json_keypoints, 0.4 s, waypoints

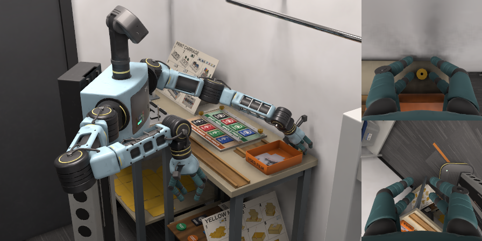R 364 -299 191, 17 0 -98, -98 0 -17, 30, tips 19 -23 131, 19 23 131, -19 23 131, -19 -23 131. L 701 374 23, 45 43 -78, 70 -72 0, 33, tips 19 24 131, 19 -25 131, -19 -24 131, -19 24 131. Base. Camera 636 -1456 1018, -22 87 -44, 97 24 -2
{"right": {"points": [343.5, -299.0, 309.0, 389.0, -298.9, 195.2, 339.7, -299.1, 186.5], "thumb": [18.7, -23.1, 131.2], "index": [18.6, 23.2, 130.9], "middle": [-18.6, 22.9, 131.3], "ring": [-18.6, -22.9, 131.3]}, "left": {"points": [646.9, 321.7, 116.7, 719.1, 354.8, 22.9, 682.2, 392.6, 22.8], "thumb": [18.8, 24.5, 130.9], "index": [18.6, -24.6, 131.5], "middle": [-18.6, -23.8, 130.8], "ring": [-18.6, 23.8, 131.3]}, "base": [0.0, 0.0, 0.000]}

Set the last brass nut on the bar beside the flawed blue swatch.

{"right": {"points": [343.5, -298.6, 309.2, 389.5, -298.4, 195.5, 339.2, -298.6, 186.6], "thumb": [18.7, -23.0, 131.1], "index": [18.6, 23.9, 131.5], "middle": [-18.6, 22.9, 131.2], "ring": [-18.6, -23.5, 130.6]}, "left": {"points": [648.7, 324.4, 109.1, 720.5, 357.3, 14.9, 683.7, 395.0, 14.8], "thumb": [18.8, 24.4, 130.9], "index": [18.6, -24.6, 131.4], "middle": [-18.6, -23.1, 131.1], "ring": [-18.6, 23.5, 131.3]}, "base": [0.4, -0.3, -0.001]}
